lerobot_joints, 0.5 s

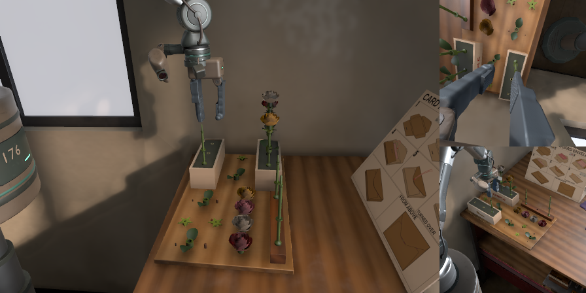R joints -12 46 97 -2 35 -62, 604 117 1032, 3 -1 -100, -97 25 -3, 35. Torso joints 378. Base. Camera 630 -675 1302, 2 91 -41, 100 -3 -4
{"j1.pos": -11.9, "j2.pos": 46.0, "j3.pos": 97.0, "j4.pos": -1.6, "j5.pos": 35.3, "j6.pos": -62.5, "grip.pos": 39, "t1.pos": 377.6, "forward.pos": 0.0, "left.pos": 0.0, "turn_left.pos": 0.0}

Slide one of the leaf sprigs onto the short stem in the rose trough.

{"j1.pos": -12.1, "j2.pos": 57.3, "j3.pos": 81.8, "j4.pos": -1.0, "j5.pos": 40.0, "j6.pos": -42.9, "grip.pos": 39, "t1.pos": 377.5, "forward.pos": 0.0, "left.pos": 0.0, "turn_left.pos": 0.0}
